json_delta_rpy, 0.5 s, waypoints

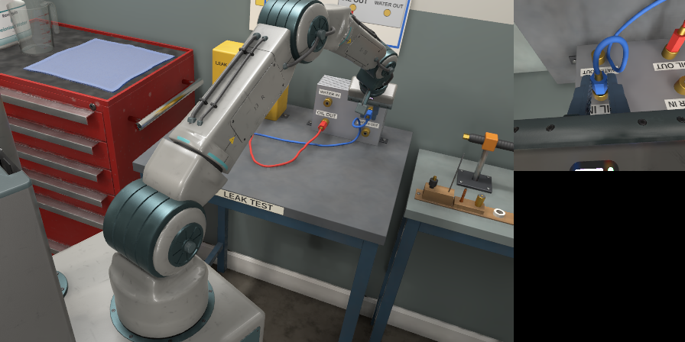R 803 110 113, 47 22 -85, -41 91 1, 19. Base. Camera -205 -432 654, 61 56 -56, 71 -71 5

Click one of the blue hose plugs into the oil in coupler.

{"arm": {"position": {"x": 16.1, "y": 7.0, "z": 0.6}, "rotation": {"roll": 0.6, "pitch": -1.9, "yaw": -0.1}, "grip": 0.00}}
